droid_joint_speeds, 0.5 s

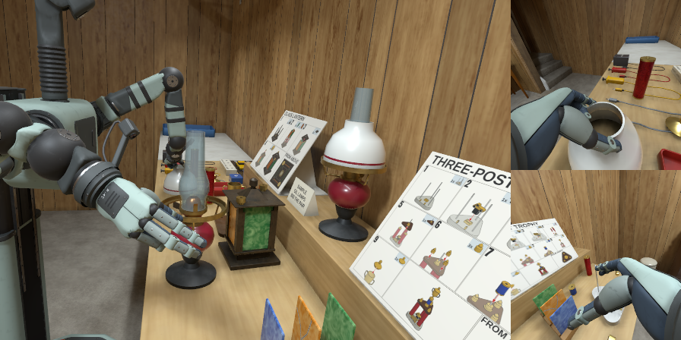R joints 150 107 68 107 67 26 -14, 466 -556 299, 77 28 -57, 36 -93 2, 81, tips 12 -10 103, 20 89 104, 5 90 105, -8 34 55. L joints 127 11 -13 126 50 6 144, 332 515 108, 43 54 -72, 79 -62 1, 50, tips 13 3 104, 13 -82 106, 5 -37 63, -9 -34 55. Torso joints 709. Base. Camera 507 -987 502, 11 96 -25, 99 -9 8

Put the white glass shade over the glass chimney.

[0.00, 0.00, 0.00, 0.00, 0.00, 0.00, 0.00, 0.00, 0.000, 0.000, 0.000, 0.000, 0.000, 0.000, 0.000, 0.000, 0.000, 0.000, 0.000, 0.000, 0.06, -0.01, -0.01, 0.02, 0.00, -0.01, -0.03, 0.64, 0.002, -0.060, -0.003, 0.002, 0.059, 0.005, 0.000, -0.002, -0.011, 0.000, 0.000, -0.006, 0.000, 0.000, 0.000, 0.000]
